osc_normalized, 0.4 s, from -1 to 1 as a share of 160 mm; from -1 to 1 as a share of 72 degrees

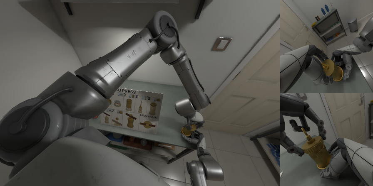R 504 -108 16, 36 77 -52, 91 -42 -1, 37, tips 13 14 134, 17 87 135, 7 48 68, -11 46 60. L 506 -101 102, 1 0 -100, -59 81 -1, 57, tips 13 -14 134, 27 -88 136, 7 -88 136, -11 -47 60. Base. Head 32 47. Camera 121 40 683, 58 36 -73, 53 -85 0

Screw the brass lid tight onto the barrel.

[0.000, 0.000, 0.000, 0.000, 0.000, 0.000, 0.57, 0.000, 0.006, 0.000, 0.000, 0.000, 0.000, 0.000, 0.000, 0.000, 0.000, 0.000, 0.000, 0.001, -0.001, 0.001, -0.008, 0.003, 0.207, -0.24, -0.008, 0.029, 0.000, 0.001, -0.028, 0.000, 0.000, -0.027, 0.001, 0.000, 0.000, 0.000, 0.000, 0.000, 0.000, 0.000, 0.000]
